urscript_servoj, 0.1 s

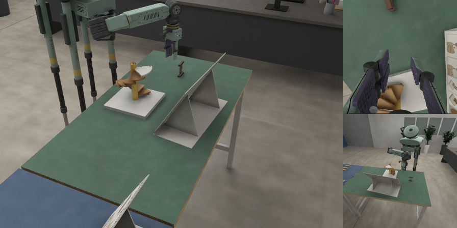R joints 49 112 -74 111 -64 96 161, 641 85 180, -1 -1 -100, 100 -8 -1, 36. Torso joints 612. Base. Camera 1628 -1173 947, -50 64 -58, 78 62 1
servoj([0.8543, 1.9541, -1.2980, 1.9295, -1.1100, 1.6817, 2.8041])
rq_move(179)
set_torso([0.612])
set_base([0.000, 0.000, 0.0000])

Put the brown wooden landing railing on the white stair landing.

servoj([0.7145, 1.9251, -1.3554, 1.9561, -1.1613, 1.6229, 2.7773])
